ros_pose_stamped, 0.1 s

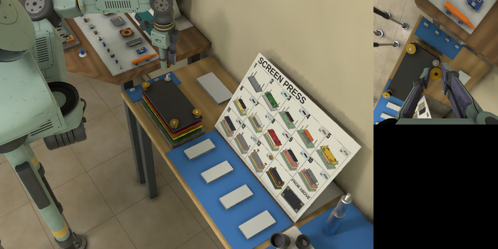R 629 145 161, 0 0 -100, 83 55 0, 25. Camera 154 -799 1099, 32 55 -77, 86 -51 -1
pose: {position: {x: 0.6287, y: 0.1448, z: 0.1605}, orientation: {x: 0.474, y: 0.881, z: 0.000, w: 0.001}}
gripper: {position: 0.0255}

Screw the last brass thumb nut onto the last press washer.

pose: {position: {x: 0.6287, y: 0.1448, z: 0.1567}, orientation: {x: 0.474, y: 0.880, z: 0.001, w: 0.001}}
gripper: {position: 0.0144}
